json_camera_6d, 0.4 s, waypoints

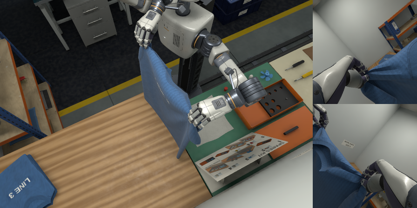R -43 -264 996, -22 76 62, -45 48 -75, 0, tips 18 45 122, 21 60 126, 4 58 125, -13 52 121, -28 54 109. L 142 51 841, -43 52 73, 84 -7 54, 0, tips 18 -44 123, 22 -61 127, 3 -57 126, -12 -51 122, -28 -53 109. Base. Camera 2201, -4 -42 -91
{"right": {"position": [-0.043, -0.264, 0.996], "rotation": [0.864, 0.443, -0.239, -0.453, 0.480, -0.751], "gripper": 0.000, "thumb": [0.018, 0.045, 0.122], "index": [0.021, 0.060, 0.126], "middle": [0.004, 0.058, 0.125], "ring": [-0.013, 0.052, 0.121], "little": [-0.028, 0.054, 0.109]}, "left": {"position": [0.142, 0.051, 0.841], "rotation": [-0.334, -0.849, 0.409, 0.837, -0.068, 0.544], "gripper": 0.000, "thumb": [0.018, -0.044, 0.123], "index": [0.022, -0.061, 0.127], "middle": [0.003, -0.057, 0.126], "ring": [-0.012, -0.051, 0.122], "little": [-0.028, -0.053, 0.109]}, "base": [0.000, 0.000, 0.000]}

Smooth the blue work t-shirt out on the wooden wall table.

{"right": {"position": [-0.043, -0.264, 0.996], "rotation": [0.865, 0.442, -0.238, -0.452, 0.479, -0.752], "gripper": 0.000, "thumb": [0.019, 0.067, 0.110], "index": [0.020, 0.040, 0.118], "middle": [0.004, 0.050, 0.121], "ring": [-0.012, 0.052, 0.121], "little": [-0.028, 0.054, 0.109]}, "left": {"position": [0.142, 0.050, 0.840], "rotation": [-0.334, -0.849, 0.409, 0.836, -0.067, 0.544], "gripper": 0.000, "thumb": [0.020, -0.069, 0.109], "index": [0.020, -0.039, 0.118], "middle": [0.005, -0.049, 0.121], "ring": [-0.012, -0.051, 0.122], "little": [-0.027, -0.053, 0.109]}, "base": [0.000, 0.000, 0.000]}
